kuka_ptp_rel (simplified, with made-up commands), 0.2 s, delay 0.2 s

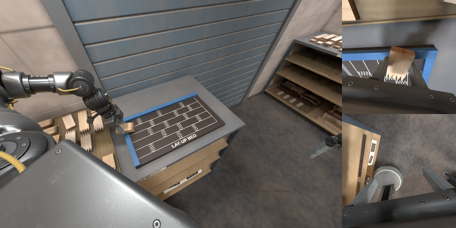R joints 120 42 -122 108 -73 18 152, 506 -330 231, 0 0 -100, 0 -100 0, 110. L joints 78 85 -97 124 -61 -8 75, 357 451 73, 15 -19 -97, 77 64 0, 47. Torso joints 796. Base. Head 29 49. Camera 119 38 639, 58 32 -75, 48 -88 0

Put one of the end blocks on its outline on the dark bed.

R: PTP_REL {A1 0.02, A2 0.00, A3 0.03, A4 0.10, A5 -0.01, A6 -0.03, A7 0.11}
L: PTP_REL {A1 -0.08, A2 -2.91, A3 0.89, A4 -2.61, A5 -0.60, A6 -0.44, A7 5.86}
L: GRIP(32.9)
